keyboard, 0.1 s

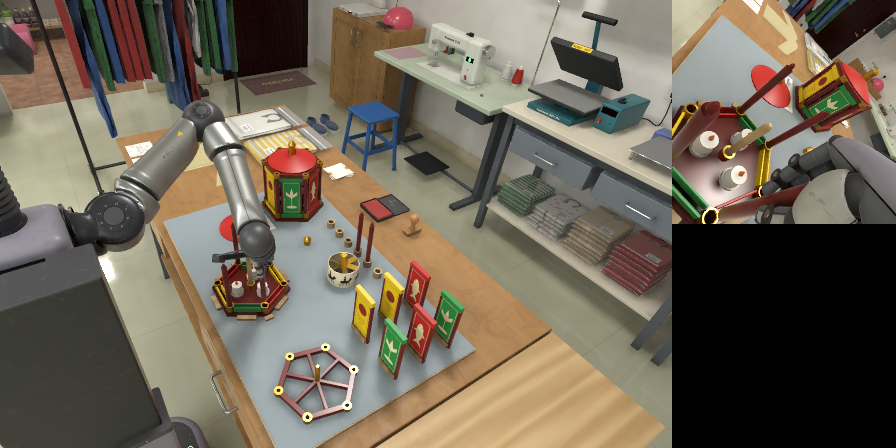R -145 765 750, 2 100 -4, -3 4 100, 7, tips 12 25 105, 20 44 105, 5 45 106, -9 36 48. Base. Camera 931, 3 63 78, 100 -5 0

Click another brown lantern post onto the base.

> d1 f8 j1 x7
